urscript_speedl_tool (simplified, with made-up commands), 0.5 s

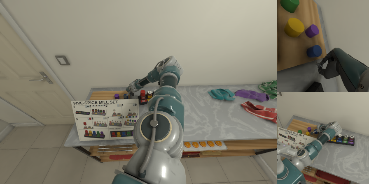R -64 664 630, 25 95 20, -72 3 70, 3, tips 15 33 124, 16 58 125, 6 44 66, -10 41 59, -21 40 53. Base. Head -70 45. Camera 709, 0 71 71, 100 0 0

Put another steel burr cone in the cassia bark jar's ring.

speedl(in_tool([-0.011, 0.030, -0.042, 0.03, 0.51, 0.10]), a=5)
rq_move(255)
set_thumb([0.000, 0.003, 0.001])
set_index([0.000, 0.000, 0.000])
set_middle([0.000, 0.000, 0.000])
set_ring([0.000, 0.000, 0.000])
set_little([0.000, 0.000, 0.000])
set_base([0.000, 0.000, 0.000])
set_head([0.00, 0.00])
